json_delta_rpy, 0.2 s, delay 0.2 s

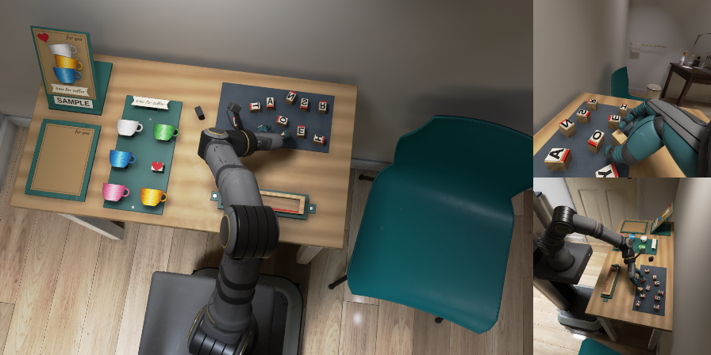R 554 -57 859, 61 -13 -78, -22 -98 0, 20, tips 12 16 104, 12 62 105, 6 37 62. Base. Camera 122 -77 2068, 25 2 -97, 13 -99 1

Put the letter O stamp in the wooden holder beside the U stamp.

{"arm": {"position": {"x": 23.7, "y": -5.5, "z": -2.2}}}
